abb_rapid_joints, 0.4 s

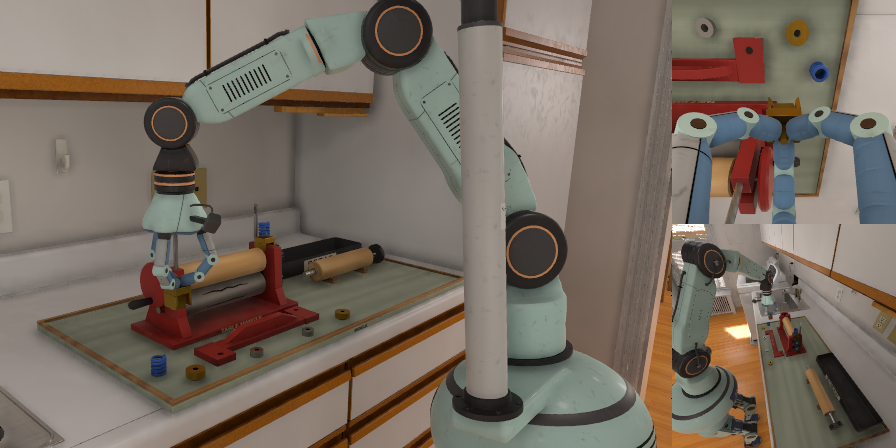R joints -46 24 91 -6 61 -12, 360 371 137, 0 -1 -100, 49 87 -1, 7, tips 0 -11 131, 10 5 131, -10 6 131. Torso joints 292. Base. Camera -379 868 426, 63 -75 -21, -76 -65 4
MoveAbsJ [-46.2,23.9,90.6,-5.6,61.3,-11.9], vmax, fine, tool0;
g_MoveTo 6.5;
Set_thumb [0.0,-11.1,131.0];
Set_index [9.8,5.2,131.2];
Set_middle [-10.0,5.8,131.2];
Set_torso [291.8];
Set_base [0.0,0.0,0.0];

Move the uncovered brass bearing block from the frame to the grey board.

MoveAbsJ [-47.1,27.6,98.2,-6.4,50.1,-9.6], vmax, fine, tool0;
g_MoveTo 0.0;
Set_thumb [0.0,-3.7,126.0];
Set_index [-1.1,-0.7,123.1];
Set_middle [0.9,-0.2,123.2];
